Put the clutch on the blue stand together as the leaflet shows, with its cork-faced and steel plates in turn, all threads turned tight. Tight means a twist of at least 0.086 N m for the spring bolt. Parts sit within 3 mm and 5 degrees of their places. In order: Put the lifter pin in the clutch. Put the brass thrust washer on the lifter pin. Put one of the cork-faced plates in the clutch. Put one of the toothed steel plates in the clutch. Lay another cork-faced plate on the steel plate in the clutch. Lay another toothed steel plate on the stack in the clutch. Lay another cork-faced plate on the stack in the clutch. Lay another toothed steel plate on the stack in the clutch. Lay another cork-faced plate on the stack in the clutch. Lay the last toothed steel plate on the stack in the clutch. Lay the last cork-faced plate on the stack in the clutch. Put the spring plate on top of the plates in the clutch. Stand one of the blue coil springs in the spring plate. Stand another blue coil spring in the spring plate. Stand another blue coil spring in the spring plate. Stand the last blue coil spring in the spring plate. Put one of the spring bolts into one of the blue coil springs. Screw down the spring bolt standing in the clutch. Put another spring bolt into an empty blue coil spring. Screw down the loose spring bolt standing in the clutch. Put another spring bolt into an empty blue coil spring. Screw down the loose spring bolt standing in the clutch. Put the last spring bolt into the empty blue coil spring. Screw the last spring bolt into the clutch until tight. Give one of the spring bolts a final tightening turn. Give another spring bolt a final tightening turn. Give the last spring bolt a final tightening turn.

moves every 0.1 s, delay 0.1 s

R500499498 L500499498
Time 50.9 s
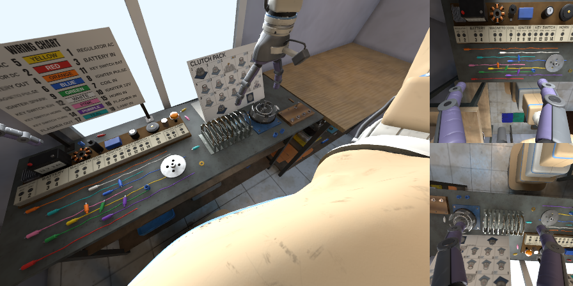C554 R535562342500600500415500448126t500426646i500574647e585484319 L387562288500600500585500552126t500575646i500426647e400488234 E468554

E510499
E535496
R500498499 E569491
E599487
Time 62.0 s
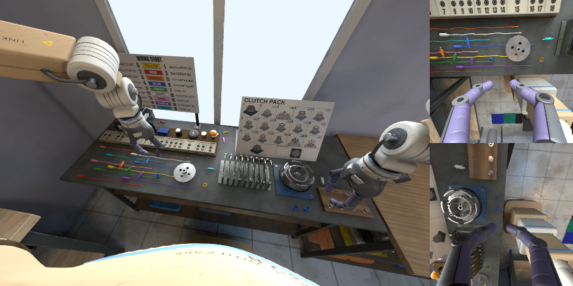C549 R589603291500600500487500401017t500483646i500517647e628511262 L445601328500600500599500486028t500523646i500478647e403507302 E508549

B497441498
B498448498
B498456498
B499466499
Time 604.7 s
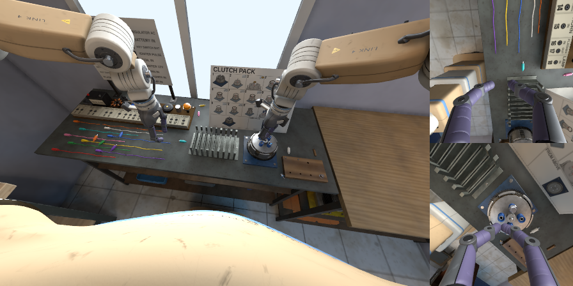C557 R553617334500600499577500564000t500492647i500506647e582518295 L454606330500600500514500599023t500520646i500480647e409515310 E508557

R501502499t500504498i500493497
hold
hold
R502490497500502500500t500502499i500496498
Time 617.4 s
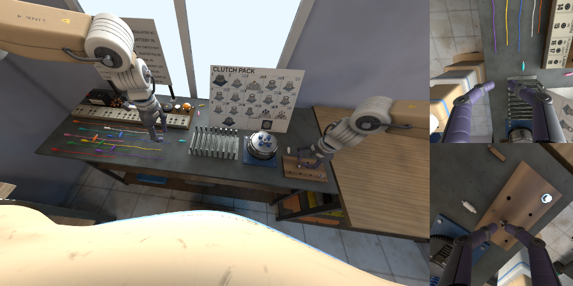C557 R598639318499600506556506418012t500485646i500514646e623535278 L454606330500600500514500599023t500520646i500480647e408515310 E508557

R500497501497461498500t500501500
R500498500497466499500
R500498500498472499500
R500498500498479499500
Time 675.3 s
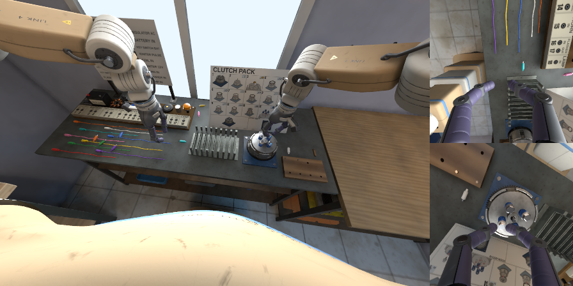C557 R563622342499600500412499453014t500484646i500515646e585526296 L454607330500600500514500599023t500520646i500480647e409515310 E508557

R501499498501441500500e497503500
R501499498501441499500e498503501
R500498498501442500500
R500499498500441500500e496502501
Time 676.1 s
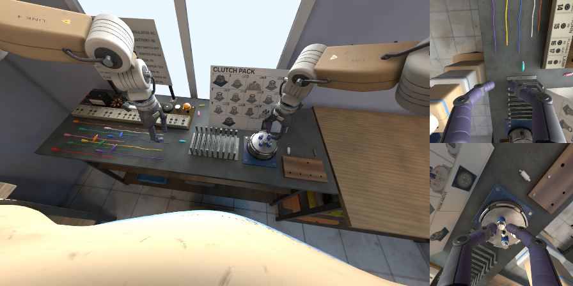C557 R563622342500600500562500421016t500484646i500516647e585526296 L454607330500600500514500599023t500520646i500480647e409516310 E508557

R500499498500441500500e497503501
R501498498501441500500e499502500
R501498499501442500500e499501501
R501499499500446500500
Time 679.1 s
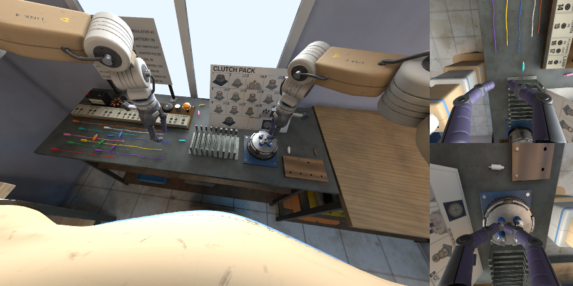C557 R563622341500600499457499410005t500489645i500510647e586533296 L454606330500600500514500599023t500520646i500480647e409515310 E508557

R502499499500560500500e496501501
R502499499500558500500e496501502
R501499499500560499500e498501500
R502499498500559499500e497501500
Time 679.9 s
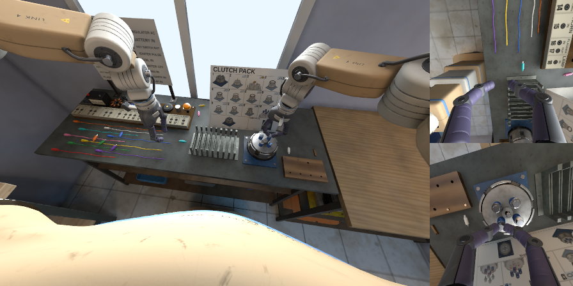C557 R563623341499600500420499559005t500489645i500510647e587534296 L454607330500600500514500599023t500520646i500480647e409515310 E508557

R501499498500559499500e495499501
R501498498500559500500e497501501
R501499498500556500500t500523488i500466479e495501502
R501498498500535500500t500508497i500487495
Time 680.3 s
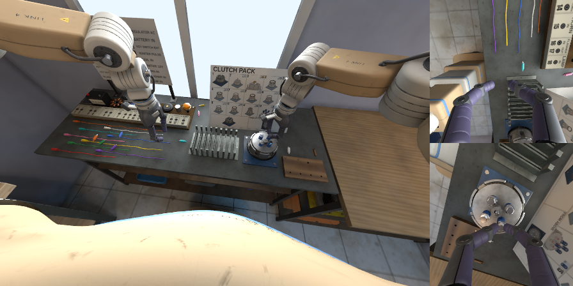C557 R563623341500600500494499600005t500488645i500510646e587533296 L454607330500600500514500599023t500520646i500480647e409515310 E508557

Rt500499500i500501500
R501498498t500497500i500503500
Rt500497499i500504499
hold
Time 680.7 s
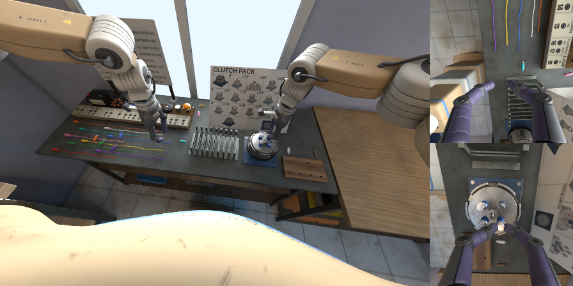C557 R563623342500600500514500599011t500485646i500512647e587534296 L454607330500600500514500599023t500520646i500480647e409515310 E508557

Ri500502500
Ri500502500
R501498498500496500500t500500501
R501497498500476500500
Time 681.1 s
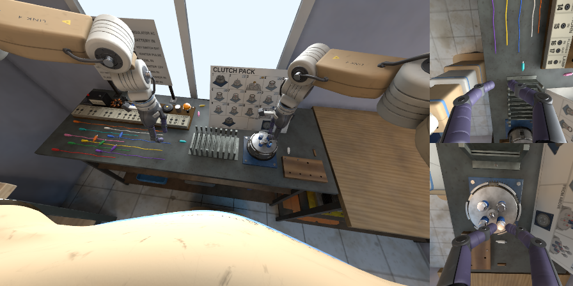C557 R564623342500600500512500599015t500484645i500515646e587533296 L454607330500600500514500599023t500520646i500480647e409515310 E508557

R500496498500454500500
R500496498500443500500
R500498498500442500500
R500499498500441500500e493488501
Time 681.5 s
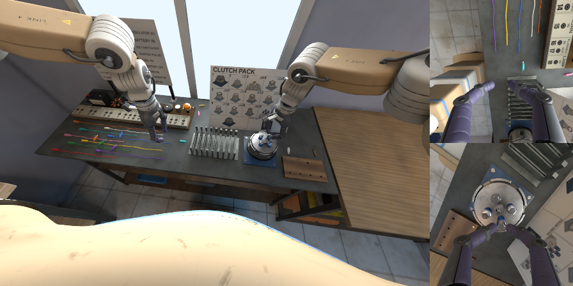C557 R563622342500600500441500581015t500484646i500516646e586530296 L454607330500600500514500599023t500520646i500480647e409515310 E508557

R500499497500440500500
R501498497500441500500e497495501
R501498498501442500500e499502500
R501499499501441500500e497503500
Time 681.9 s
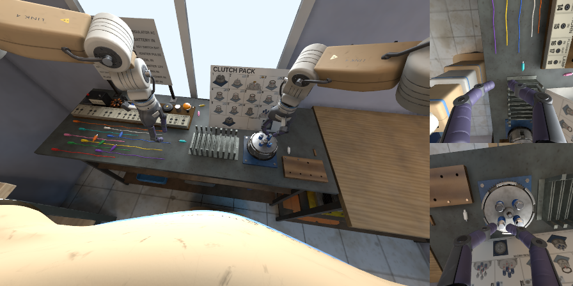C557 R563622341500600500400500506015t500484646i500516646e585526296 L454606330500600500514500599023t500520646i500480647e409515310 E508557

R501499498500441500500e497503501
R501498498500442500500e498503501
R501499498500442500500e497504501
R501499498501441499500
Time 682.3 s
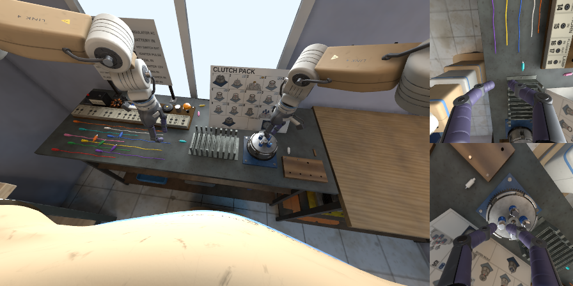C557 R564622341499600500431500428015t500484646i500516646e585526296 L454606330500600500514500599023t500520646i500480647e409515310 E508557

R500498498501440500500e496500500
R500498498500440500500e497504501
R501499498500441500500e497504501
R500499498501442500500e496501500
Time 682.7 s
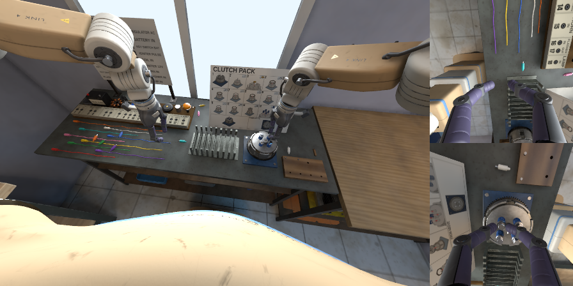C557 R564621341500600500512500401015t500484646i500516646e585526296 L454606330500600500514500599023t500520646i500480647e409515310 E508557

R500499498501442500500e496501500
R500499498501442500500e497503500
R501499498500441500500e497502501
R501498499500440500500e498503502
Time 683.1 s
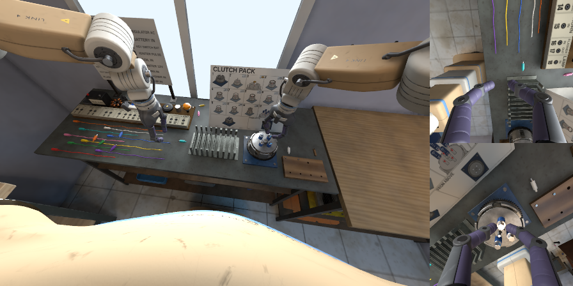C557 R564622341500600500584500445015t500484646i500516646e585525296 L454606330500600500514500599023t500520646i500480647e409515310 E508557

R500498499501441500500
R500499498501442500500e496500500
R501498498500445500500
R501498498500466500500
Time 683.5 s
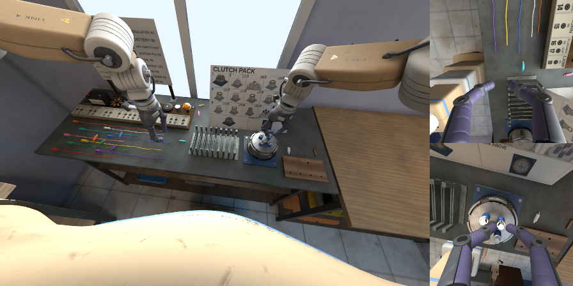C557 R563621341500600500599500517015t500484646i500516646e585525296 L454606330500600500514500599023t500520646i500480647e409515310 E508557

R501498498500487500500
hold
hold
R500501498501499500500
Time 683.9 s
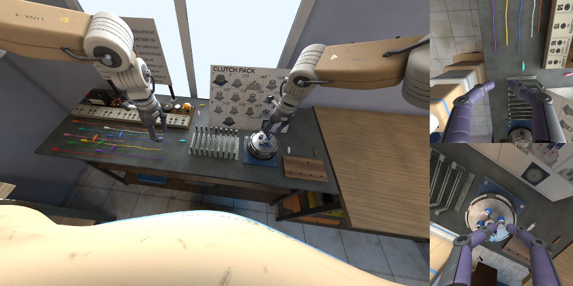C557 R564621341500600500593500538015t500484646i500516646e584523296 L454606330500600500514500599023t500520646i500480647e409515310 E508557

R500503498501498500500t500505500i500496500
R500502498500498500500
Rt500505500i500496500
Rt500499499i500496500
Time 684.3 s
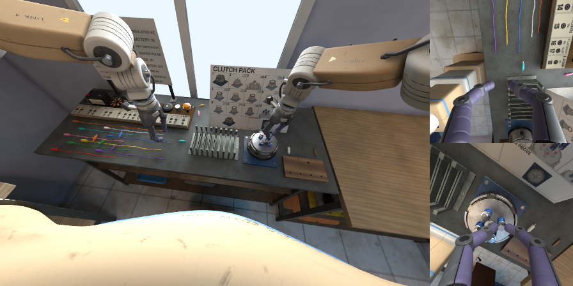C557 R563622341500600500592500540009t500487647i500513647e584524296 L454606330500600500514500599023t500520646i500480647e409515310 E508557

Rt500507497i500491497
Rt500519491i500475487
Rt500529483i500463474
Rt500531481i500460471
R501498498500504500500
R501498498500525500500t500530482
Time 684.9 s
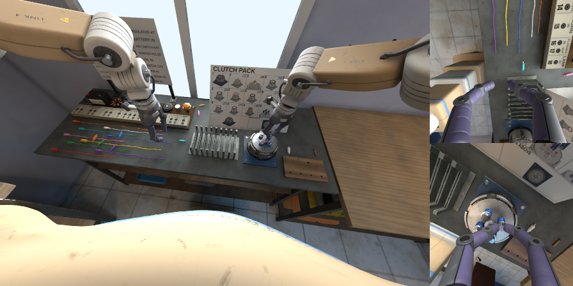C557 R563622341500600500593500538005t500489645i500511646e584524296 L454606330500600500514500599023t500520646i500480647e409515310 E508557

R501498499500547500500
R501498499500558500500
R501498498500559501500
R501498498500559501500
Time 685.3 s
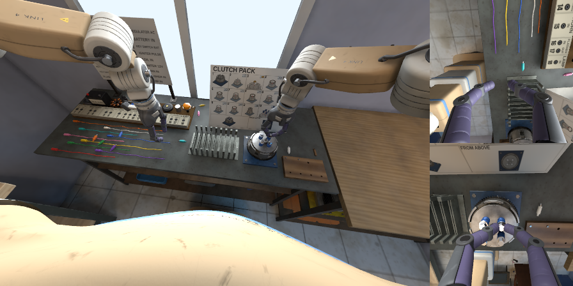C557 R563622341500600500596500473005t500489645i500511646e585527296 L454606330500600500514500599023t500520646i500480647e409515310 E508557

R501498498500559500500
R501498498500559500500
R501498498500559500500e497508500
R501498498500558500500e496503500
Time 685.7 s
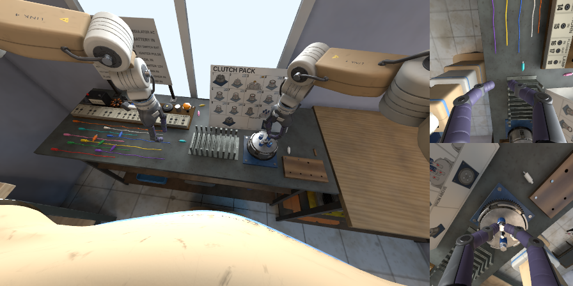C557 R563622341500600500531500405005t500489645i500511646e586533296 L454606330500600500514500599023t500520646i500480647e409515310 E508557

R501498498501560500500e498500500
R501498498501560500500e498500500
R501498498500559501500e498501499
R501498498500559501500e498502500
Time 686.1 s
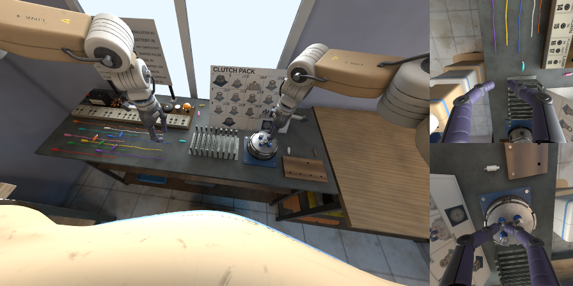C557 R563623341500600500447500415005t500489645i500511646e586533296 L454606330500600500514500599023t500520646i500480647e409515310 E508557

R501498498500560500500e496501502
R501498498500559500500e496500502
R500498498500559500500i500459470e496501501
R500498498500558500500e496501502
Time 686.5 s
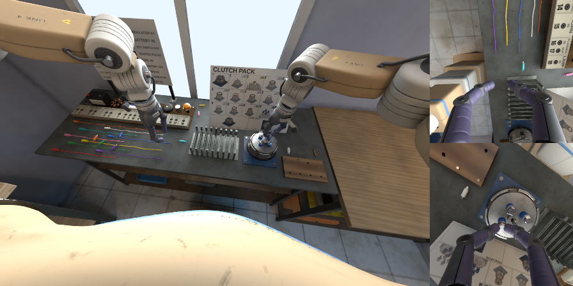C557 R563623341500600500401500487005t500490645i500511646e586534296 L454607330500600500514500599023t500520646i500480647e409515310 E508557

R500498498500559500500e496500502
R500498499500559500500e495501502
R501498499500559500500e496500502
R501498499500559500500
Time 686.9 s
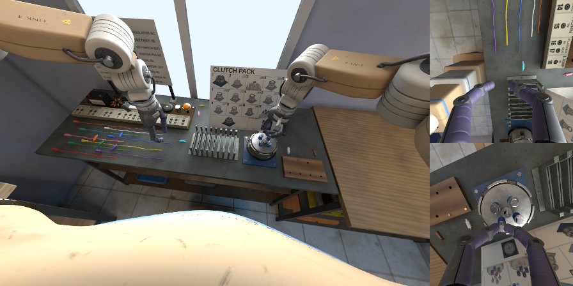C557 R563623341499600500427500568005t500490645i500511646e586533296 L454607330500600500514500599023t500520646i500480647e409515310 E508557

R501498499500559500500e497502501
R501498499500560500500e496498502
R501498499500556500500t500522488i500467480
R501498499500536500500t500508497i500488495
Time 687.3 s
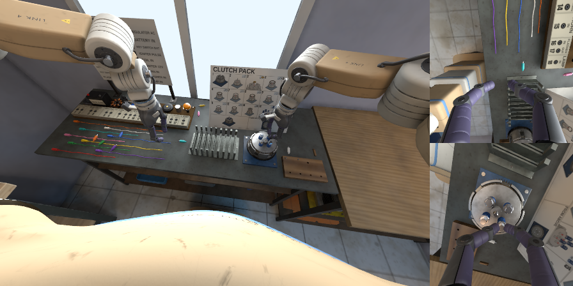C557 R563623341500600500502500600005t500489645i500511646e587534296 L454606330500600500514500599023t500520646i500480647e409515310 E508557

R501497499500514500500t500499500i500501500
Rt500497500i500503500
Ri500503500
hold
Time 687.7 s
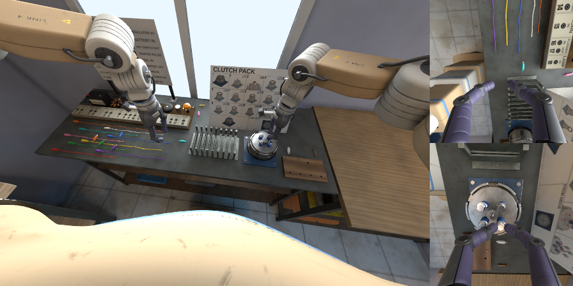C557 R563623342500600500515500599012t500485646i500513646e587534296 L454607330500600500514500599023t500520646i500480647e409515310 E508557

hold
hold
R501499498500496500500t500501499
R501497498500476500500
R500496498500454500500
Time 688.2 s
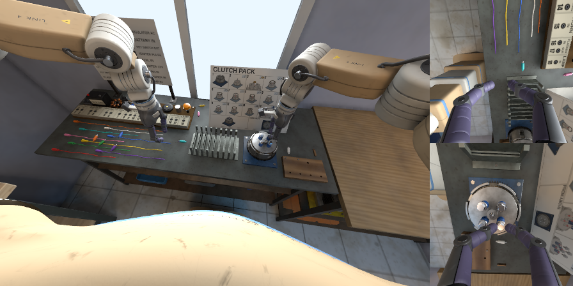C557 R564623342500600500508500600013t500485646i500514646e586534296 L454607330500600500514500599023t500520646i500480647e409515310 E508557

R500497498501443500500
R500498498501440500500e496487501
R501498497500440499500
R501498497500441499500
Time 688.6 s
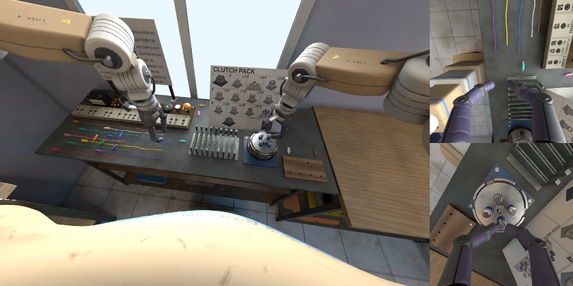C557 R563622342499600501441499580012t500485645i500514646e586530296 L454607330500600500514500599023t500520646i500480647e409515310 E508557

R500499498500442500500t500499500i500501500
R500499498500442500500t500498501e496498501
R501498498500441500500e498502501
R501499498500441500500
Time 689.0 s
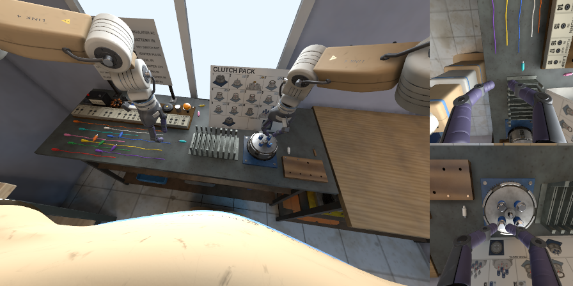C557 R563622341500600500400500495014t500485646i500515646e585526296 L454606330500600500514500599023t500520646i500480647e409515310 E508557

R501499498500441500500e497502501
R500498498500441500500e497503501
R500499498501441500500i500501500e498504500
R500499499501441500500e498501501
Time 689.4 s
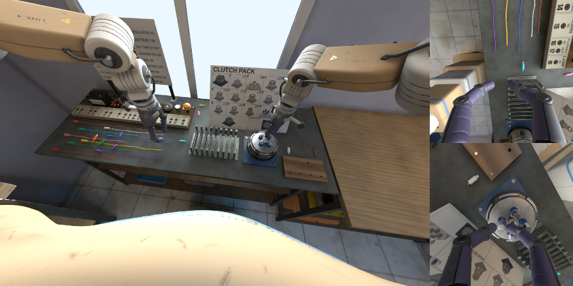C557 R563622341500600500439500421015t500484646i500515646e585526296 L454606330500600500514500599023t500520646i500480647e409515310 E508557

R501499498500441500500e497503501
R501498498500441499500e498503502
R500499498501442500500
R500499498501441500500e497501500
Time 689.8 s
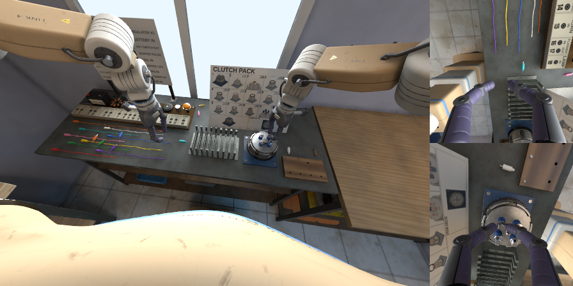C557 R563622341500600500521500402016t500484646i500516646e585526296 L454606330500600500514500599023t500520646i500480647e409515310 E508557

R500498498500440500500e497503501
R501498498500442500500e498503501
R501499498500441500500e497502501
R501499498501440500500e497501500
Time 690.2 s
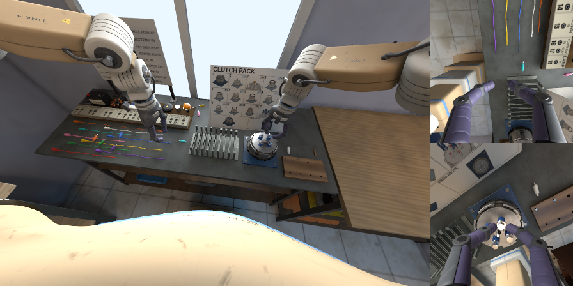C557 R563622341500600500589500454016t500484646i500516646e585526296 L454606330500600500514500599023t500520646i500480647e409515310 E508557

R500499499501442500500e498501501
R501498498500446500500
R501499498500465500500
R500498499501487500500
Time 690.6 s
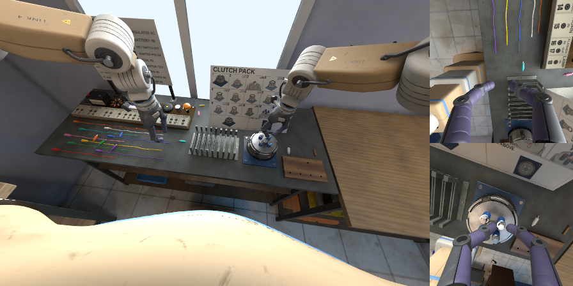C557 R563622341500600500596500526016t500484646i500516646e584525296 L454607330500600500514500599023t500520646i500480647e409515310 E508557

hold
hold
R501501498500499500500
R500502498499498500500t500505500i500496500
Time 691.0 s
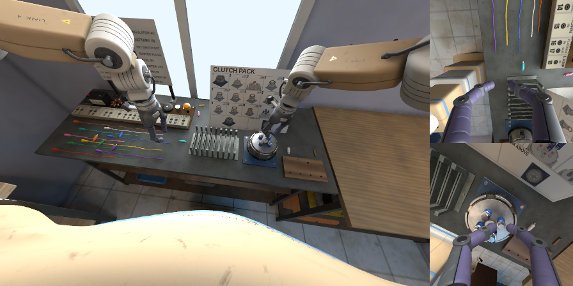C557 R563622342500600501593500538016t500484646i500516646e584524296 L454607330500600500514500599023t500520646i500480647e409515310 E508557

R500502498
Rt500505500i500496500
Rt500500499i500495500
Rt500507497i500491496
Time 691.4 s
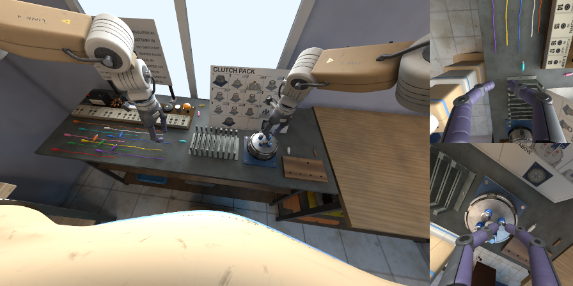C557 R563623341500600500592500539008t500488646i500512646e583525296 L454607330500600500514500599023t500520646i500480647e409515310 E508557

Rt500518491i500475487
Rt500529484i500463475
Rt500530481i500461472
R501498498501504500500t500530482i500460472
R501498498501524500500
R501498498500546500500
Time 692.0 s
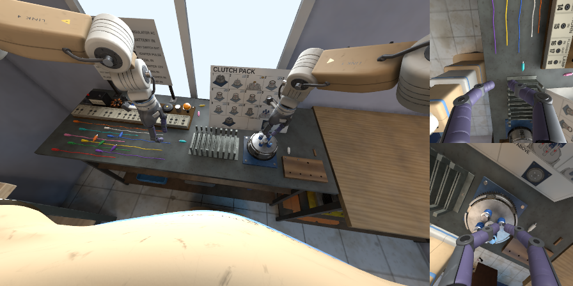C557 R563623341500600500594500533005t500489645i500511646e584525296 L454607330500600500514500599023t500520646i500480647e409515310 E508557

R501498498500557500500
R501498498500559501500
R501498498500559501500
R501498498500559500500
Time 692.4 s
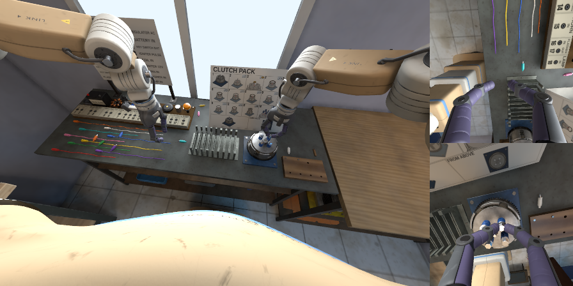C557 R563623341500600500582500443005t500489645i500511646e586531296 L454607330500600500514500599023t500520646i500480647e409515310 E508557

R501498498500559500500
R501498498500558501500e499506499
R501498498500559501500
R501498498500559500500e496502501
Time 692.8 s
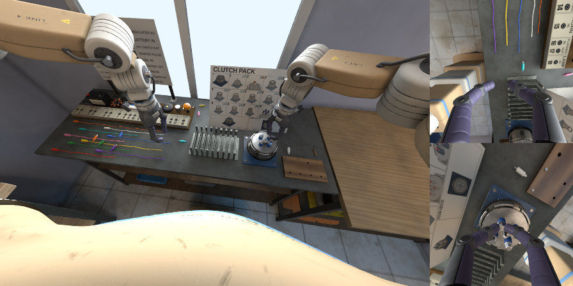C557 R563623341500600500510500401005t500490645i500512646e586534296 L454606330500600500514500599023t500520646i500480647e409515310 E508557

R500498498500560500500e495499502
R500498498500558500500e496498500
R500498498501560500500
R500498498501559500500e498502501
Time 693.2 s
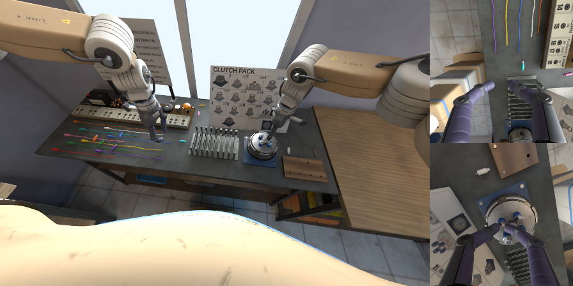C557 R563623341500600500430500429005t500490645i500512646e586534296 L454606330500600500514500599023t500520646i500480647e409515310 E508557

R500498498500560500500e495500502
R500498498500558500500e496500502
R500498498500560500500e497501502
R500498499500560500500e495500501
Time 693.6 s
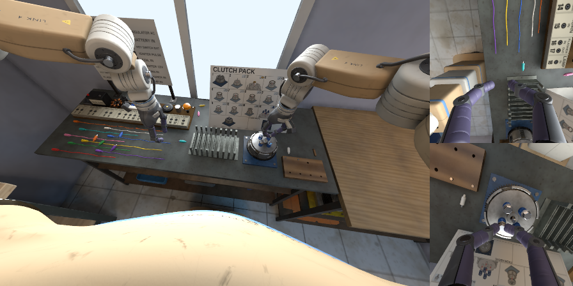C557 R563623341500600500400500497005t500490645i500512646e586534296 L454606330500600500514500599023t500520646i500480647e409515310 E508557

R500498499500560500500e495501501
R500498499500559500500e496502500
R500498499500560500500e496501500
R500498499500558500500e496500501
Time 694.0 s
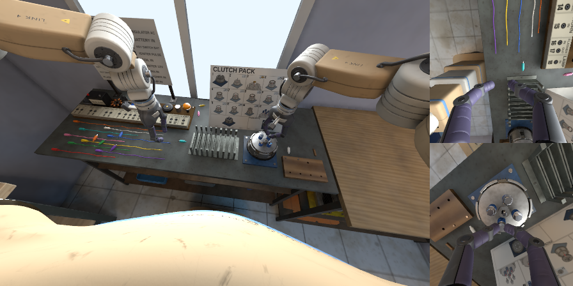C557 R563623341500600500443500582005t500490645i500511646e586534296 L454606330500600500514500599023t500520646i500480647e409515310 E508557

R501498499500559500500e497500500
R501498499500556500500t500522488i500468480
R501498499500536500500t500508497i500488495e496501502
R501497499500510500500t500499500i500501500
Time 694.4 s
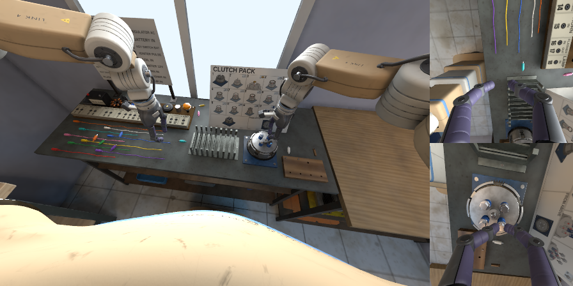C557 R563623341500600500513500599006t500489646i500511646e586534296 L454606330500600500514500599023t500520646i500480647e409515310 E508557

R501496499500479500500t500497500i500503500
R501495498500456500500i500503500
R501496498501444500500
R500498498501444500500
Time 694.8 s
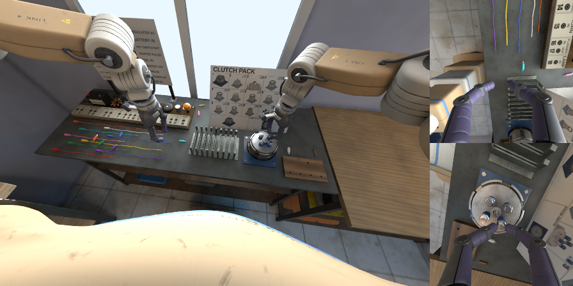C557 R563622341500600500462500592012t500485646i500514646e586531296 L454606330500600500514500599023t500520646i500480647e409515310 E508557

R500498498500443500500t500501499
R500499498500443499500
R501498498500444500500t500499500
R501498498500444500500e497497501
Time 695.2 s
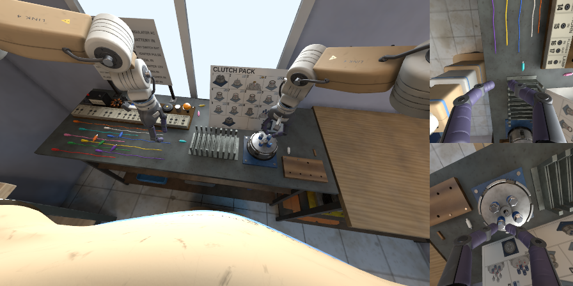C557 R563622341500600500406500534012t500486645i500515646e585527296 L454606330500600500514500599023t500520646i500480647e409515310 E508557

R500498498500443500500e496501501
R500499498500444500500t500499500i500501500e498503502
R501499498500444500500e499503502
R501499498500445500500
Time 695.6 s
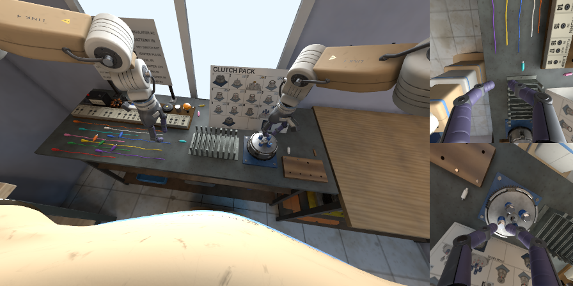C557 R563622341500600500413500452014t500485645i500515646e585527296 L454606330500600500514500599023t500520646i500480647e409515310 E508557

R501499498501444500500t500499501e497500500
R500499498501443500500e498503500
R500499498500444500500e497505501
R501499498500443500500
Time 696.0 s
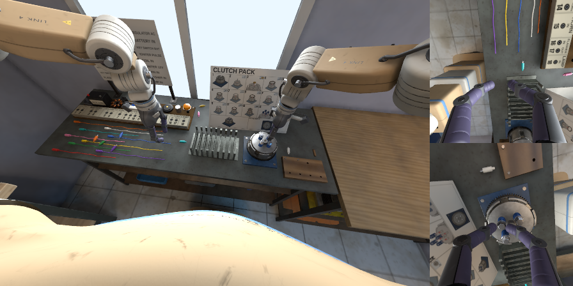C557 R563622341500600500477500403015t500483646i500515646e585526296 L454606330500600500514500599023t500520646i500480647e409515310 E508557

R501498498500444500500e497501501
R500499498501443500500e497502500
R500499498501442500500e498504500
R500498498500448500500
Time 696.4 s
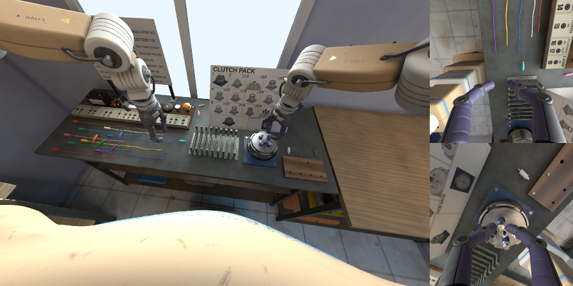C557 R563622341500600500557500418015t500483646i500515646e585526296 L454606330500600500514500599023t500520646i500480647e409515310 E508557

R501498498500467500500e498503501
hold
hold
hold
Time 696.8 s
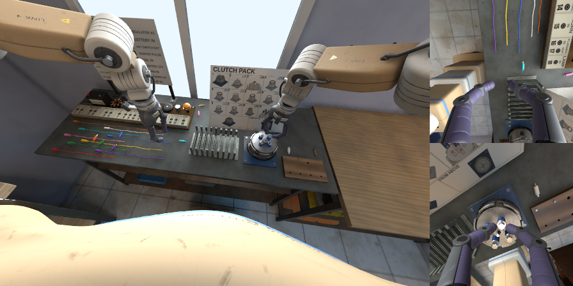C557 R563622341500600500578500438015t500483646i500515646e585526296 L454606330500600500514500599023t500520646i500480647e409515310 E508557

R501501498500498500500
R501503498500496500500t500506500i500496501
hold
Rt500506499i500495500
Rt500500499i500494499
